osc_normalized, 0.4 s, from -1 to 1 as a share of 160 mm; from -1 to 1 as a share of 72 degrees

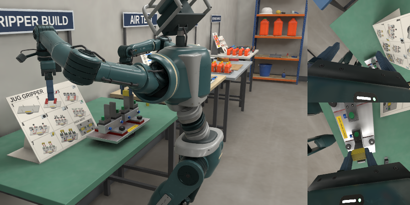R 365 -130 207, 0 0 -100, 100 1 0, 36. L 381 383 316, 0 0 -100, 71 -71 0, 110. Base. Camera -408 1186 578, 41 -87 -27, -91 -43 0

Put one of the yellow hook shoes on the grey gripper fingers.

[0.000, 0.001, -0.041, 0.000, 0.000, 0.000, 1.00, 0.000, 0.000, 0.000, 0.000, 0.000, 0.000, -1.00, 0.000, 0.000, 0.000]
